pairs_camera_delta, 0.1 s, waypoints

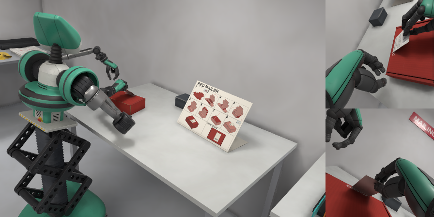R -260 -136 1965, 43 27 86, 39 -92 9, 0, tips 15 41 124, 24 52 125, 6 53 125, -10 43 56, -22 41 51. L -361 -218 2063, -5 91 41, -100 -2 -9, 12, tips 15 -33 124, 24 -60 125, 6 -60 125, -10 -40 66, -22 -39 60. Base. Camera 858, 6 -91 -42

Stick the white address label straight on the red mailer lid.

R: position x=-10 y=+24 z=-2 rotation rx=+0.0 ry=+0.1 rz=+0.1 thumb thumb_x=+1 thumb_y=+9 thumb_z=-3 index index_x=-1 index_y=-4 index_z=-2 middle middle_x=-1 middle_y=-4 middle_z=-2 ring ring_x=+0 ring_y=-1 ring_z=+0 little little_x=+0 little_y=+0 little_z=+0 | L: position x=+0 y=+0 z=+0 rotation rx=-0.1 ry=-0.4 rz=+0.1 grip=-1 thumb thumb_x=+0 thumb_y=-1 thumb_z=+0 index index_x=+0 index_y=-1 index_z=+0 middle middle_x=+1 middle_y=+0 middle_z=+0 ring ring_x=+0 ring_y=-1 ring_z=+0 little little_x=+0 little_y=+0 little_z=+0
